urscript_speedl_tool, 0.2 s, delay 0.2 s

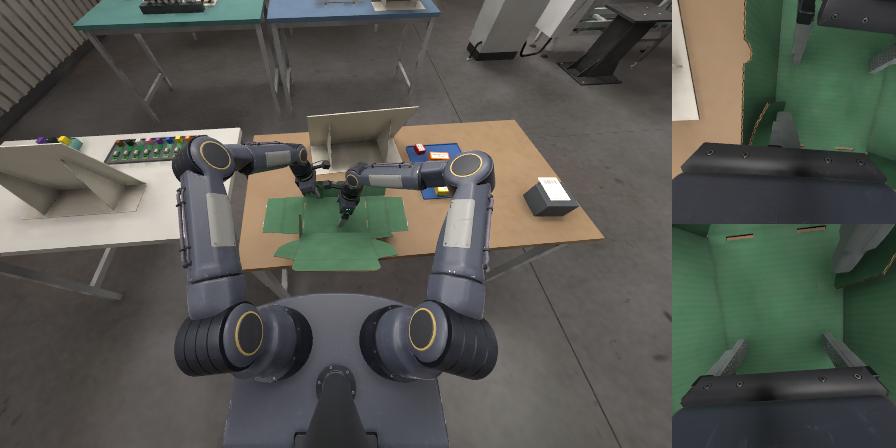R 15 758 488, -26 96 0, -1 0 100, 108. L -80 735 557, 26 97 0, 2 0 -100, 0. Base. Head 0 60. Camera 775, 0 87 50, 100 0 0

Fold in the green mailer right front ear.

speedl(in_tool([0.000, 0.000, 0.000, 0.00, 0.00, 0.00]), a=5) # right
rq_move(4) # right
speedl(in_tool([0.000, 0.000, 0.000, 0.00, 0.00, 0.00]), a=5) # left
rq_move(255) # left
set_base([0.000, 0.000, 0.00])
set_head([0.00, 0.00])
